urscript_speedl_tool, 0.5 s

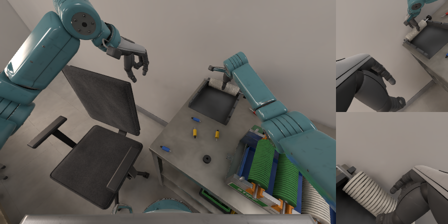R 312 450 551, 7 99 9, 57 -11 82, 33, tips 15 14 124, 15 80 126, 6 44 74. L -101 274 382, 0 100 0, -60 0 -80, 19, tips 15 -23 124, 15 -70 126, 6 -43 75. Base. Head 0 52. Camera 1358, 0 78 62, 100 0 0

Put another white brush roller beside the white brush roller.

speedl(in_tool([0.001, -0.003, 0.019, 0.00, 0.00, 0.00]), a=5) # right
rq_move(221) # right
set_thumb([0.002, 0.035, -0.005]) # right
set_index([0.004, -0.038, -0.007]) # right
set_middle([0.000, 0.000, -0.006]) # right
speedl(in_tool([0.000, 0.000, 0.000, 0.00, 0.00, 0.00]), a=5) # left
rq_move(204) # left
set_thumb([0.000, 0.000, 0.000]) # left
set_index([0.000, 0.000, 0.000]) # left
set_middle([0.000, 0.000, 0.000]) # left
set_base([0.000, 0.000, 0.000])
set_head([0.00, 0.00])
